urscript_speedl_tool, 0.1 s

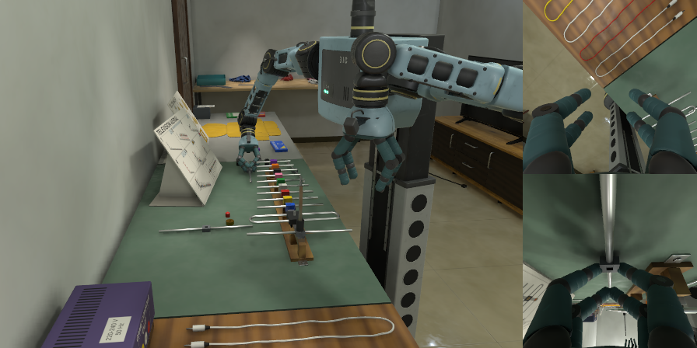R -56 547 1665, 4 77 -64, 100 0 7, 17, tips 18 -17 130, 19 17 131, -19 5 127, -19 -5 127. L 188 265 735, 2 100 0, -82 2 57, 50, tips 19 33 131, 19 -33 131, -19 -33 131, -19 33 131. Base. Camera 579, 0 33 94, 100 1 0

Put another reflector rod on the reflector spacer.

speedl(in_tool([-0.169, -0.069, -0.038, -0.32, 0.03, -0.37]), a=5) # right
rq_move(248) # right
set_thumb([0.000, 0.000, 0.000]) # right
set_index([0.000, 0.000, 0.000]) # right
set_middle([0.000, 0.000, 0.000]) # right
set_ring([0.000, 0.002, -0.011]) # right
speedl(in_tool([0.000, 0.000, 0.000, 0.00, 0.00, 0.00]), a=5) # left
rq_move(141) # left
set_thumb([0.000, 0.000, 0.000]) # left
set_index([0.000, 0.000, 0.000]) # left
set_middle([0.000, 0.000, 0.000]) # left
set_ring([0.000, 0.000, 0.000]) # left
set_base([0.000, 0.000, 0.00])
